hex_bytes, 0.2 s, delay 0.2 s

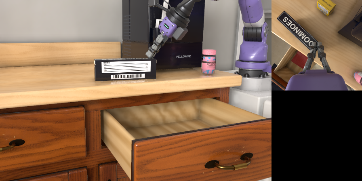R 48 65 805, -54 78 33, 53 1 85, 4. Camera 1061, 0 22 98, 100 0 0

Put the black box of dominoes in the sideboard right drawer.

83582576F7EF7ED81BE9D
